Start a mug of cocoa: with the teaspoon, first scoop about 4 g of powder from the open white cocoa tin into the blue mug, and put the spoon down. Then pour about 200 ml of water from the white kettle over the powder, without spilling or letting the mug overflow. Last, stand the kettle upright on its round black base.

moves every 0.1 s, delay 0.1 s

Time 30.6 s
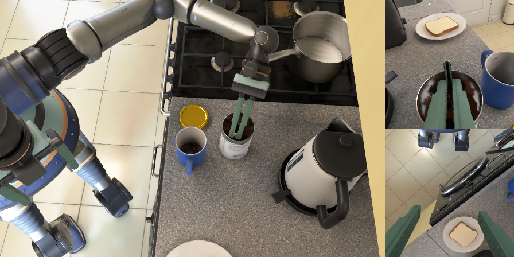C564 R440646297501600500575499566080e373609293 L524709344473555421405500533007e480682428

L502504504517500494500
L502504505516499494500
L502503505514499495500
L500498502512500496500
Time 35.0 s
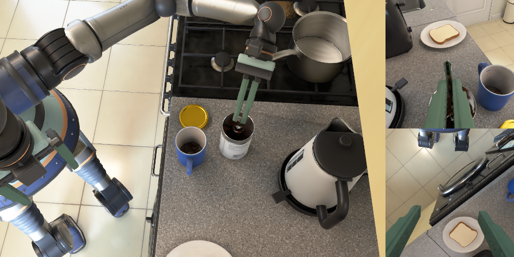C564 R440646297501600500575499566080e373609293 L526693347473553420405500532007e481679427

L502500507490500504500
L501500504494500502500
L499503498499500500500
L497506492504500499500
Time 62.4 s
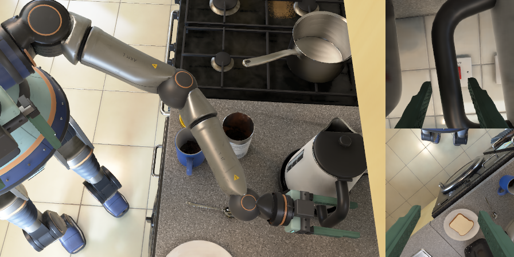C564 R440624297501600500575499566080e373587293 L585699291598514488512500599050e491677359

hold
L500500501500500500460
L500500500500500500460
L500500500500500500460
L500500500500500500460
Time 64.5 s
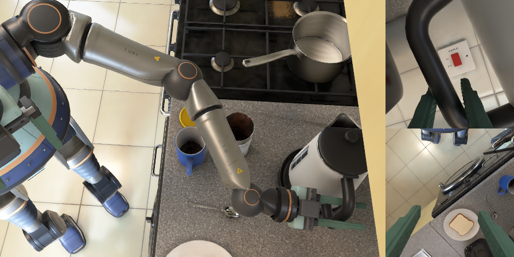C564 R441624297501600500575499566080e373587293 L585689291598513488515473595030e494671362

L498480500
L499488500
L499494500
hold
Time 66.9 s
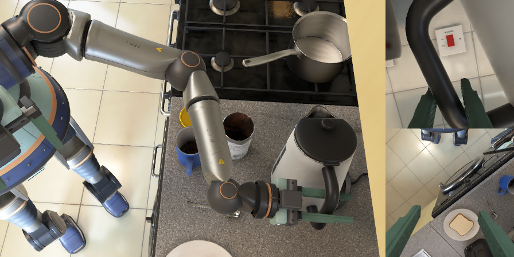C564 R441624297501600500575499566080e373587293 L571676292599512493508492599030e495669366

L467485506488495500500e499503502
L467486507488495499500e499503501
L470487507488495499500e499504500
L472489507487496499500e499504499
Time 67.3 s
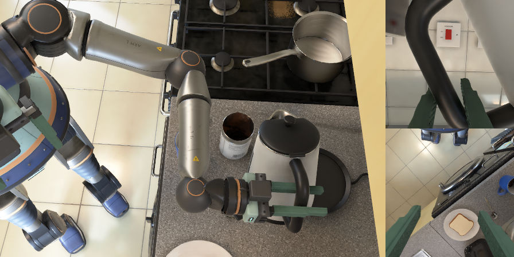C564 R441624297501600500575499566080e373587293 L557670295599510498501515599030e495671367

L474490506486496499500e498505499
L476491507486496499500e498505498
L477492506486496500500e498505498
L477493506486497499500e497506496
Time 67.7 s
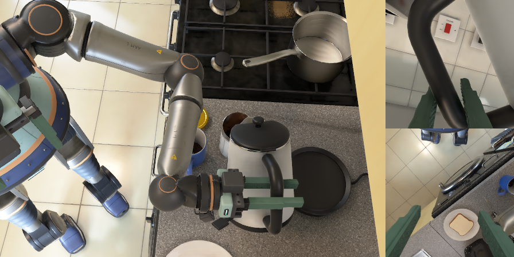C564 R441624297501600500575499566080e373587293 L546667298600508502495538592029e494674367

L477493506486497499500e497506497
L478494507486496499500e497506496
L478494507486496498500e497505495
L477494506486497498500
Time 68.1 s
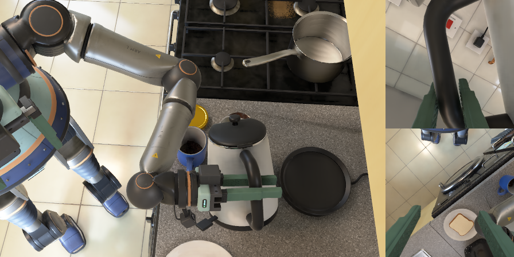C564 R441624297501600500575499566080e373587293 L537666300600507505492560580024e492677366

L476494506486497498500e488523492
L476495507486497498500e478536488
L475497508486496498500e475537488
L475495508487496497500e475531488
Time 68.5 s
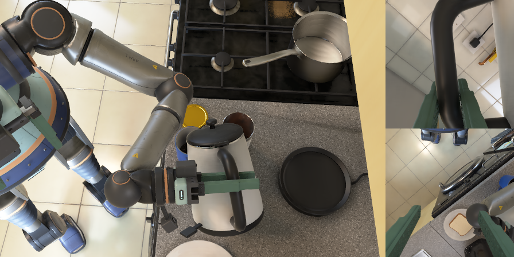C564 R441624297501600500575499566080e373587293 L527665303600505508491577564023e487687362

L480495507491497498500e481521491
L487496505494498499500
L494496503
hold
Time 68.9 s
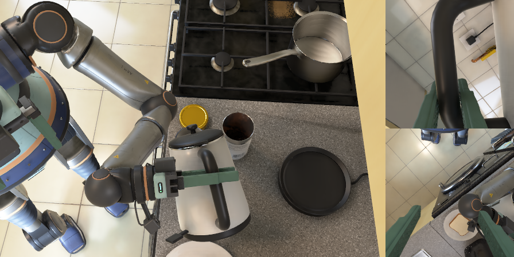C564 R441624297501600500575499566080e373587293 L519664306599503512491585552023e479696358

L499497500498500500500
L499497500497500500500
L499497500497500501500
L499497500498500501500
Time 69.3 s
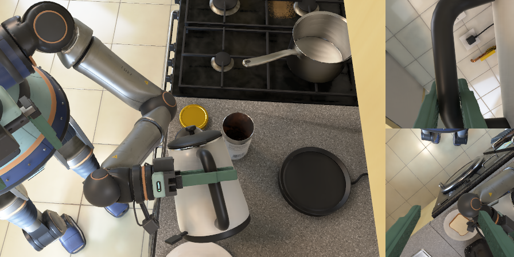C564 R441624297501600500575499566080e373587293 L518664306599503512491587549023e478696358

hold
L499497500499500500500
Le489512497
Le478521494
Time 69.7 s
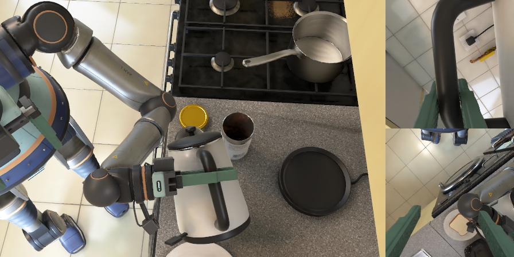C564 R441624297501600500575499566080e373587293 L518664306599504512491587548023e478697358

L498497501499500501500e465531490
Le452539485
L498499502e461526488
Le471515490
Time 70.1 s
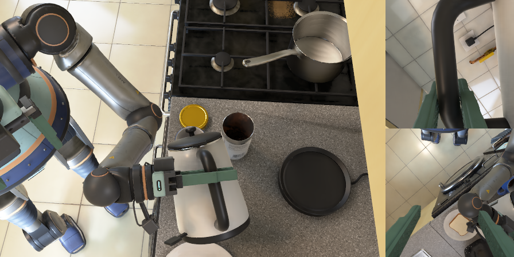C564 R441624297501600500576499566080e373587293 L518665306599504512491587548023e467706355

hold
L499497500
hold
L499497500499500500500
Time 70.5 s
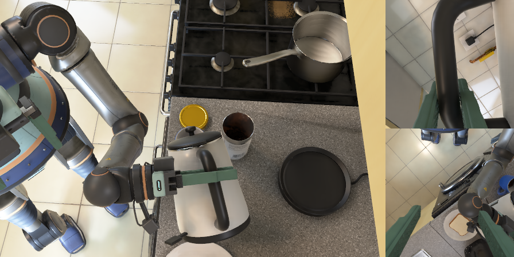C564 R441624297501600500575499566080e373587293 L518664306599504512491588547023e460709352

hold
hold
hold
hold
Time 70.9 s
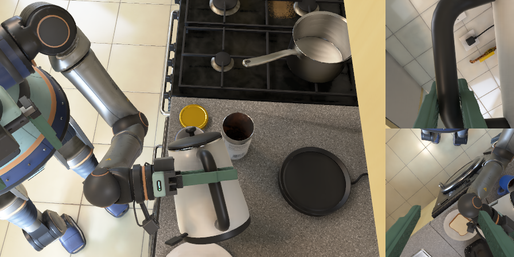C564 R441624297501600500575499566080e373587293 L518664306599504512491588547023e460709352

hold
hold
hold
hold
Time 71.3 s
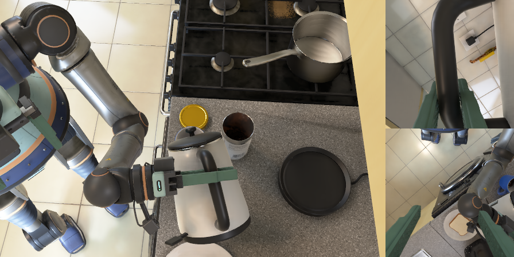C564 R441624297501600500575499566080e373587293 L518664306599504512491588547023e460709352

hold
hold
L497497505497503499500
L495496510494506497500
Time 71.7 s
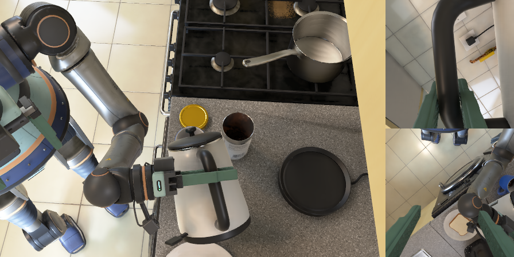C564 R441624297501600500575499566080e373587293 L518664306599504512491588547023e460709352

L494497512493504497500
L494498512492501498500
L494498511492499498500
L494497511491499498500
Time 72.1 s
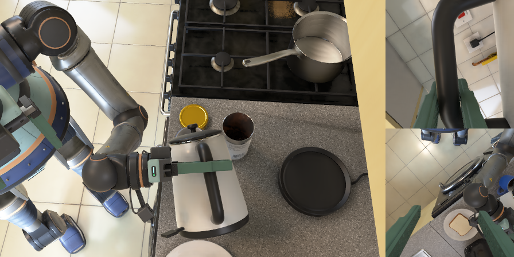C564 R441624297501600500575499566080e373587293 L516664310600500506497592539023e459712359

L494495511491500498500
L494492510492500499500
L495491509493500499500
L497492508493500498500
